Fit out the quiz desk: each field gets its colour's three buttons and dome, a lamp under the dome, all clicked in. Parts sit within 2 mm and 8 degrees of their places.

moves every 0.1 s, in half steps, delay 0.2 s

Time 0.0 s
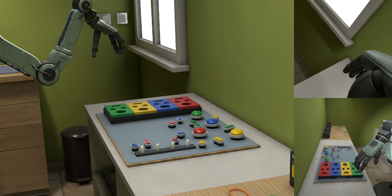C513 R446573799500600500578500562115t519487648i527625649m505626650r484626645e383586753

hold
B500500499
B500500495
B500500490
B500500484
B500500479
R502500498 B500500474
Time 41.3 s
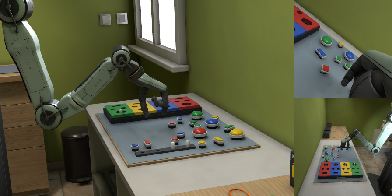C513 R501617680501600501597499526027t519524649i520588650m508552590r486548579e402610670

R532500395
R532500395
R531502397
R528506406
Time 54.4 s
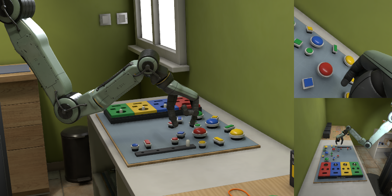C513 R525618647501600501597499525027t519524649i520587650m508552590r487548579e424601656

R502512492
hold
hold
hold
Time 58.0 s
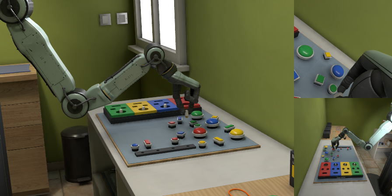C513 R531616689502600500597499525002t519539648i522567651m508554576r486552567e427601671

R508498604
R506500604
R508500604
R508500604
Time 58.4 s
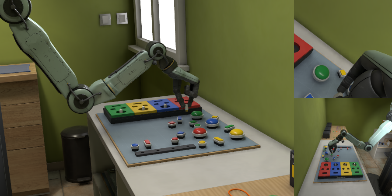C513 R533616712501600500597499525002t519539648i522567651m508554576r486552567e429599681

R508498604
R508498604
R507500600
R506504589
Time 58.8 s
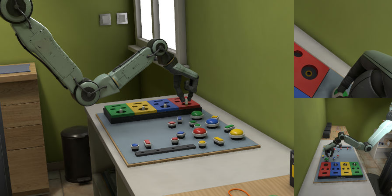C513 R535616735501600500597499525002t519539648i522567651m508554576r486552567e433595691

R505508572
R504512547
R502514523
hold
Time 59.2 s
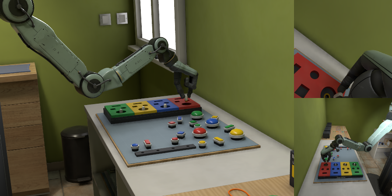C513 R536618753501600500597499525002t519539648i522567651m508554576r486552567e436590701

R500502500
Rt503514496
hold
hold
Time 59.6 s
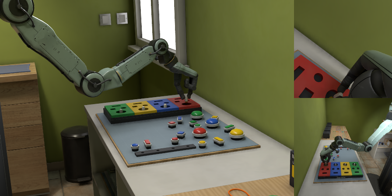C513 R536619755502600500597498525002t519539648i522567651m508554576r486552567e436589702

R501506498
R502512499501500502500
R502516499
R502516501
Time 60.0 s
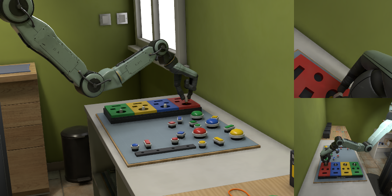C513 R536620755501600500597498525002t520539649i522567651m508554576r486552567e436590702

R500514500
R500508500
R500506500
hold
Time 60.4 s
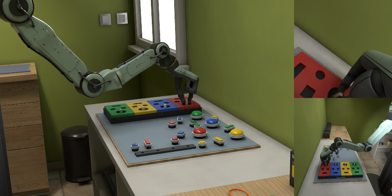C513 R537624755501600501597499525002t520539649i522567651m508554576r486552567e436590702

R500502500
hold
hold
hold
Rt501507498i501493498
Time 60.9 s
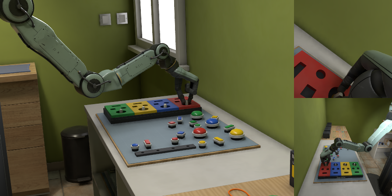C513 R537624755501600501597499525002t520539649i522567651m508554576r486552567e436590702

Rt500499500i500499500
Ri500501500
hold
Rt501500500i500501500
Rt500499500i500501500
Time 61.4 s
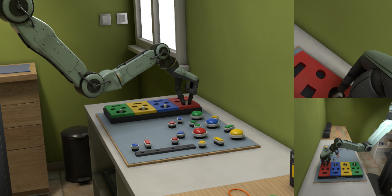C513 R537624755501600501597499525005t519537649i522568651m508554576r486552567e436590702

Rt500495500i499505500m500500501r500500501
Rt500492500i499511499m500500502r500498505
Rt500495500i499509499m500498508r500499506
Rt500499500m500496508r500499506
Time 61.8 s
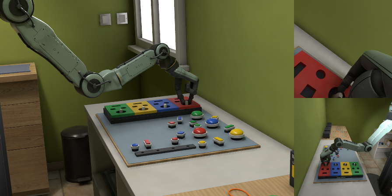C513 R537624755501600501597499525008t520536649i521570651m508554576r486552568e436590702

Rt500502500m500499508r501499506
Rt500503500m500501505r501498505
Ri500499500m500502504r500498504
Rm500500503r500499502
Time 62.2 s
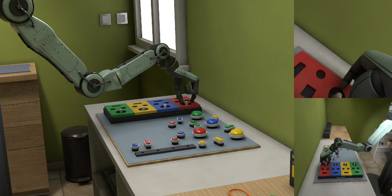C513 R537624755501600501597499525015t520532649i521579650m508551585r486550576e436590702

hold
hold
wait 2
R498490499
R496480499
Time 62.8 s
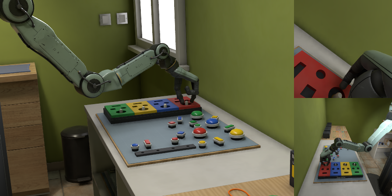C513 R537624755501600501597499525013t520534649i521578650m508552589r487548579e436590702

R488480497
R477484494498500501500
R471492492
R475498493
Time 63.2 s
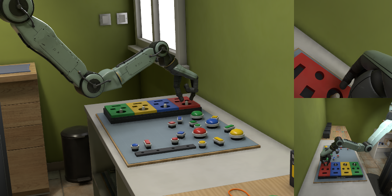C513 R535621755501600501597499525013t520534649i521578650m508552589r487548579e436590701

R485508494
R497514497
R501522498
R501528496
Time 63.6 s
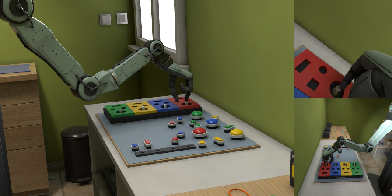C513 R530621753501600500597499525013t520534649i521578650m508552589r487548579e432593700

R502538494
R502542494i499504502
R500544494i499506502
R497540495i498508503
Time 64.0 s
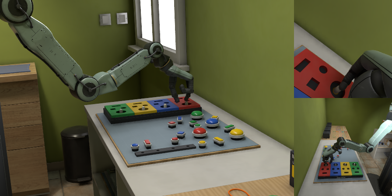C513 R531622753503600501597497525010t520534649i521574648m508552589r487548579e432593700

R493526496i498510503
R492512498i498511503
R494500498i498510502
R498490499
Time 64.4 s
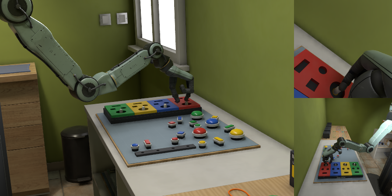C513 R531622753503600502597497525011t520534649i521575649m508552589r487548579e432594700

R500488500
Ri500498500
Ri501495499
Ri501495499
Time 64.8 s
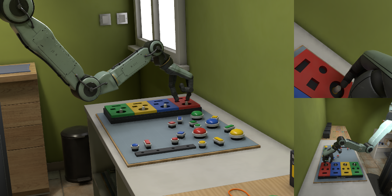C513 R530620753500600500597500525015t520534649i520584651m508552589r487548579e432593700

Rt500499500i500498499
R502492492t500496500i500503500
R504484478t500492500i499507500
R507484452500496500500t500490500i499510500
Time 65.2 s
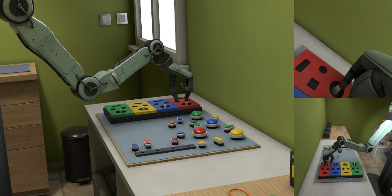C513 R530620753500600500597500525013t520534649i520579650m508552589r487548579e432593700

R510490426500492500500t500489500i499511500
R513496408500490500500t500491500i500509500
R515500400499486502500
R516500399499484502500t500498500
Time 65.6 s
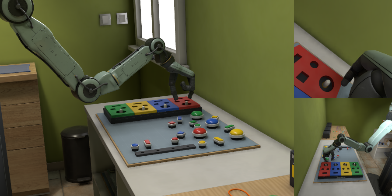C513 R532617743500600500596500528029t520523649i519590650m508552589r487548579e433594696

R516500399500482500500
R516502399500482500500
R515506402500486500500
R513516418499490502500
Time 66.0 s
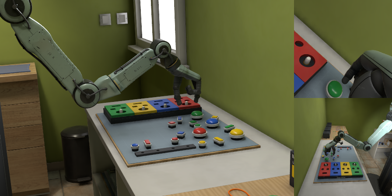C513 R535617721500600500592500539037t519518649i520595650m508552589r487548579e434596684

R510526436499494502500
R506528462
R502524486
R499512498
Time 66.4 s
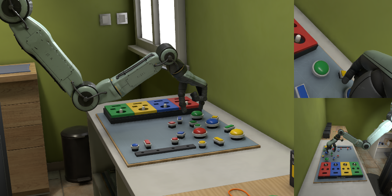C513 R538620703500600500588500547037t519518649i520595650m508552589r487548579e435596676

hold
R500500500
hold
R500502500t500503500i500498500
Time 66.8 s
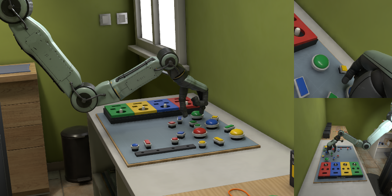C513 R538623701500600500588500547037t519518649i520595650m508552589r487548579e434597675

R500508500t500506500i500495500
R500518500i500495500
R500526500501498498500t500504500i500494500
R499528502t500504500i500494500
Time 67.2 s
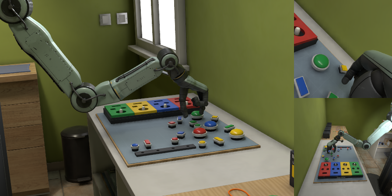C513 R538624701499600500588501547033t519520649i520593650m508552589r487548579e434597675

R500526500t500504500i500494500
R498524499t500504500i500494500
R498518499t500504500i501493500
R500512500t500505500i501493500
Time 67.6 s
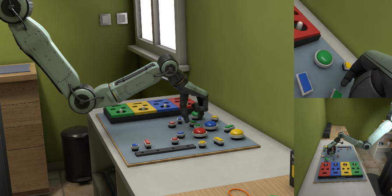C513 R538630701500600500588500548024t520526649i520585650m508552589r487548579e432598675

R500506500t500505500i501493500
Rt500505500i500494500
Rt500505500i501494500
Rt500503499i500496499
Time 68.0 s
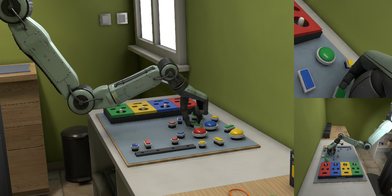C513 R538633701500600500588500548014t520531649i521577651m508552589r487548579e431599675

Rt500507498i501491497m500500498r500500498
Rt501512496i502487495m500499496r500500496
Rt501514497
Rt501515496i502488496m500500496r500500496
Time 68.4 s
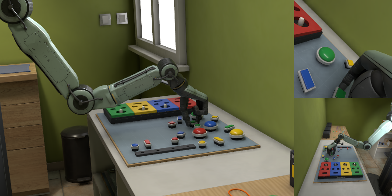C513 R538633701500600500588500548012t519532649i521574650m508552589r487548579e431599675

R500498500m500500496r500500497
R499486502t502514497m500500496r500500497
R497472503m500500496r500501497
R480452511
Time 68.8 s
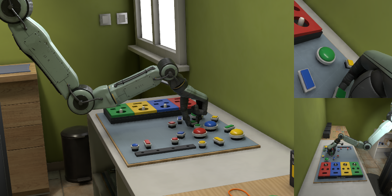C513 R538633701500600500588500548011t519533648i521574650m508552584r487548574e431599675

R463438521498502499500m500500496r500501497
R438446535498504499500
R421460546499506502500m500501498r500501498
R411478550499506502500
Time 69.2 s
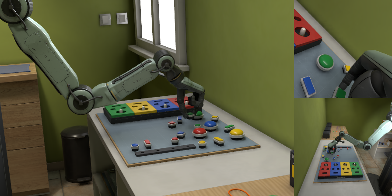C513 R534623703501600500588499547011t519533649i521574650m509552579r487549570e430599676

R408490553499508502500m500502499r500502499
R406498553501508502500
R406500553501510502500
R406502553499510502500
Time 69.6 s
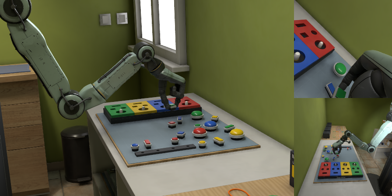C513 R516617714501600499591499542011t519533649i521574650m509553577r487551568e418605679

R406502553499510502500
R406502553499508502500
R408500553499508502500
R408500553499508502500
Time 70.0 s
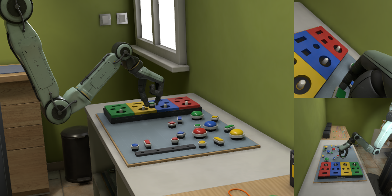C513 R495617726501600500594499535012t519533649i521574650m509554576r487552568e404609681

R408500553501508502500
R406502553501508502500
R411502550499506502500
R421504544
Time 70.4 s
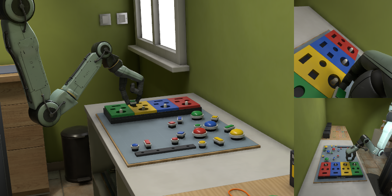C513 R475617737501600500596499529012t519533649i521574650m509554576r487552568e393611681

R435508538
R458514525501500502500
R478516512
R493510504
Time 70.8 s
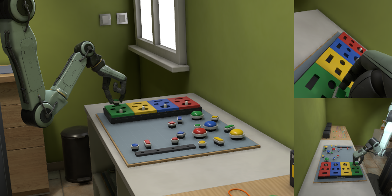C513 R457618747501600499596499526012t519533649i521574650m509554576r487552568e387612680

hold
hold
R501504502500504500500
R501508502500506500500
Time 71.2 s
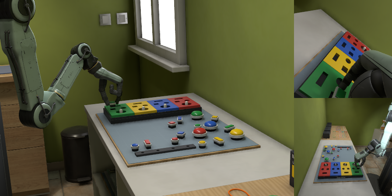C513 R454620749500600500597500526012t519533649i521574650m509554576r487552568e386612678

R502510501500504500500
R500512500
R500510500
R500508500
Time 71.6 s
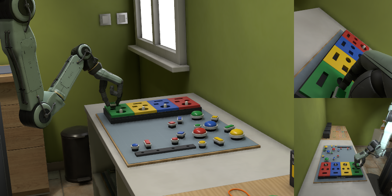C513 R454622749500600500597500523012t519533649i521574650m509554576r487552568e386612678

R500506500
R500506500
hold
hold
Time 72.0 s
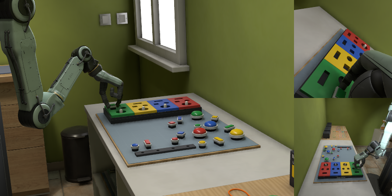C513 R454624749500600500597500523012t519533649i521574650m509554576r487552568e385612678

hold
Rt501507499i501494499
R500502500t499500500i500499500
Rt500499500i500501500
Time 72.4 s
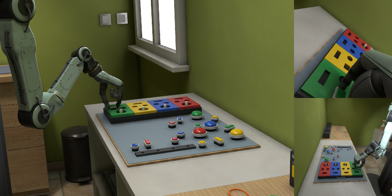C513 R454624749500600500597500523012t519533649i521574650m509554576r487552568e385612677

hold
Rt501500500i500501500
Rt501499500
Rt500495499i499505499m500500501r500500501
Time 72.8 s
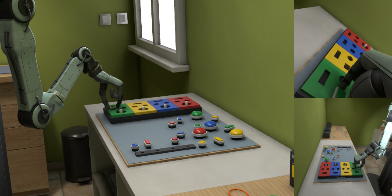C513 R454624749500600500597500523015t519531649i521576650m509554576r487552568e385612677

Rt500494499i499509499m500501504r500498505
Rt500497500i499507500m500500506r500497508
Rt500501500m499500507r500497508
R500498500m499500507r500499506
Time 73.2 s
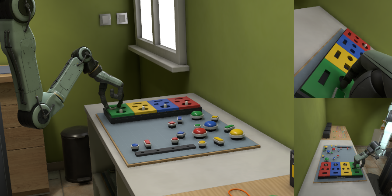C513 R454624749500600500597500523023t519526648i520582649m509554579r487550571e385612677

R500488500t500502500i500499500m500500503
R499480498m500500503r500500502
R485480494
R471484492m500500502
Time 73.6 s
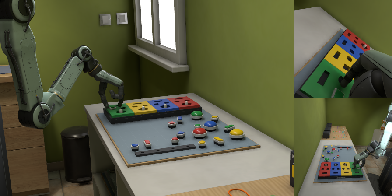C513 R454623749500600500597500523022t520528648i520584650m508554586r487548579e385612678

R463492490m500500502
R466500488m500499502
R481506495
R494514498
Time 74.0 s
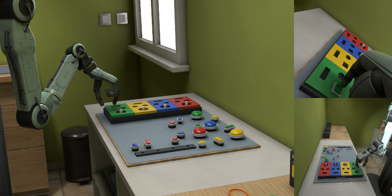C513 R448620747500600500597500523021t520528648i520584650m508553588r487548579e384612676

R502522501
R502528499
R501536498
R499542498i500503501
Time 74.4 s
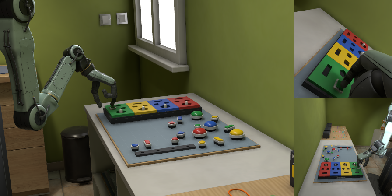C513 R447622747501600501597498523020t520528648i520581649m508552589r487548579e382612673

R499542498496500507500i499504502
R496538499i499506502
R494524498i499507503
R494510500i499508503
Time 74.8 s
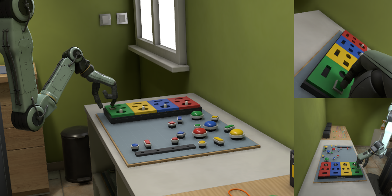C513 R448622747504600503597496523019t520528648i521579648m508552589r487548579e381612672

R496496501i499507503
R498488499i499506502
R500488500
Ri500497499
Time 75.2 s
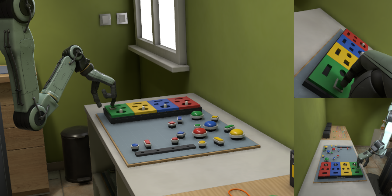C513 R447621747501600500597499523022t520528648i520587651m508552589r487548579e382613673

Ri500496498
hold
R502498501t500499500i500500499
R511492497t500496500i500504500
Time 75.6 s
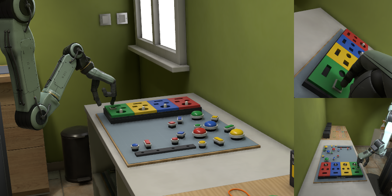C513 R446620747500600500597500523021t520528648i520584650m508552589r487548579e383613675

R525484492t500492500i500508500
R552486484500502500500t500491500i500510500
R581492479500506500500t500493500
R597496473500510500500
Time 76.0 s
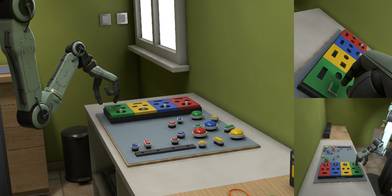C513 R451618745500600500597500523030t520523648i520590650m508553589r487548579e384612677

R604498471501514498500
R606500470499518498500
R607500468499522498500
R606500470501524498500
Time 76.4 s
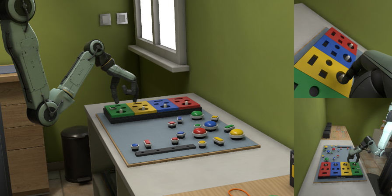C513 R472617739499600500599501515037t519518648i520595650m508553589r487548579e392611682

R608500470501526498500
R608500470499526498500
R606498470499526498500
R606498471499528498500
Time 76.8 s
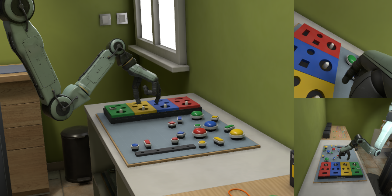C513 R496617733499600500600501496037t519518648i520595650m508553589r487548579e405608688

R608500472499528496500
R608500472499526496500
R606500471501524498500
R606498470501524498500
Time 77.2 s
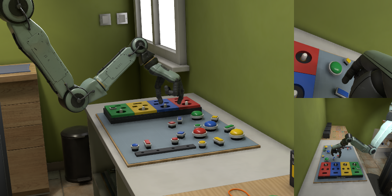C513 R519617726499600500597501476037t519518648i520595650m508553589r487548579e421601693

R606498470499522498500
R605500473499518496500
R601504474501516496500
R588514475
